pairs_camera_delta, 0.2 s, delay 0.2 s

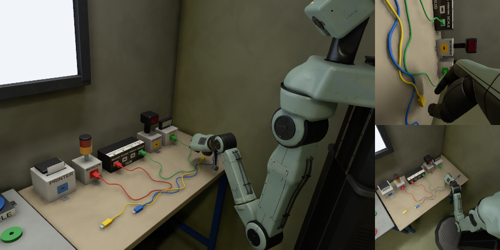R 71 129 1263, 18 36 92, -90 -31 30, 14, tips 19 33 149, 21 79 150, 8 52 89, -13 49 80. Base. Camera 666, 10 -91 -40

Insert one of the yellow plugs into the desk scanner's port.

position x=+2 y=+25 z=+22 rotation rx=+0.1 ry=-2.0 rz=-1.3 grip=-1 thumb thumb_x=+0 thumb_y=+1 thumb_z=-1 index index_x=+0 index_y=-2 index_z=+0 middle middle_x=+0 middle_y=+0 middle_z=+0 ring ring_x=+0 ring_y=+0 ring_z=-1 | base forward=+0 left=+0 turn_left=+0.0
